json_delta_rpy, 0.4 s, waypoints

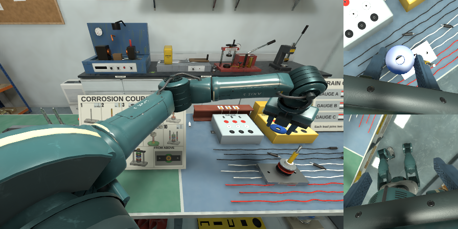R 335 -110 449, 0 0 -100, 0 -100 0, 110. L 619 53 201, 47 0 -88, -2 -100 -1, 49. Base. Head 44 34. Camera 93 61 505, 60 57 -56, 69 -72 0

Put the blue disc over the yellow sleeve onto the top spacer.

{"left": {"position": {"x": -1.6, "y": -75.7, "z": -27.9}, "rotation": {"roll": -0.1, "pitch": -1.7, "yaw": -2.6}, "grip": 0.36}, "base": {"forward": -0.2, "left": 0.2, "turn_left": 0.0}}
